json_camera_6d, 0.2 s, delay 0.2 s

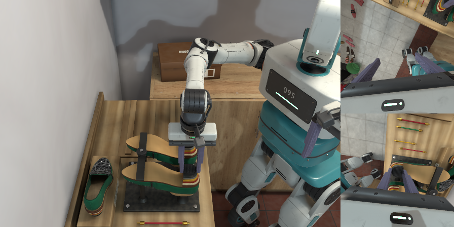R 60 163 1031, 0 75 66, -100 -1 0, 39. L 377 138 811, 0 75 66, -49 -58 65, 128. Camera 1857, 0 -75 -66
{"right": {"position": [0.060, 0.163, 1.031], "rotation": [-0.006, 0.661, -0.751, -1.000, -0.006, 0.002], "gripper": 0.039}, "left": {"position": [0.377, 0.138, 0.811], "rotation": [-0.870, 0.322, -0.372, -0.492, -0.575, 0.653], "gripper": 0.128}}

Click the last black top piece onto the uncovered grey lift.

{"right": {"position": [0.059, 0.170, 1.037], "rotation": [-0.007, 0.661, -0.751, -1.000, -0.007, 0.003], "gripper": 0.028}, "left": {"position": [0.377, 0.138, 0.811], "rotation": [-0.870, 0.323, -0.373, -0.493, -0.575, 0.653], "gripper": 0.128}}
